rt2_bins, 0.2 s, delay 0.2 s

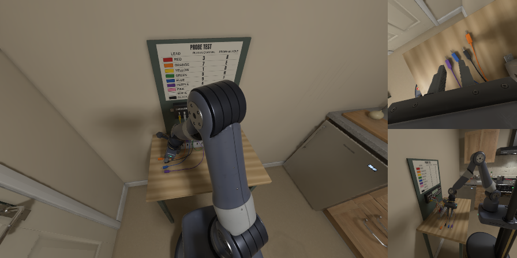R 438 238 984, 6 40 -91, 98 -19 -2, 28. Base. Head -8 45. Camera 21 143 1609, 70 -10 -71, -14 -99 0

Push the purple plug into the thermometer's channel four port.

0 125 129 113 130 127 135 191 128 128 128 128 128
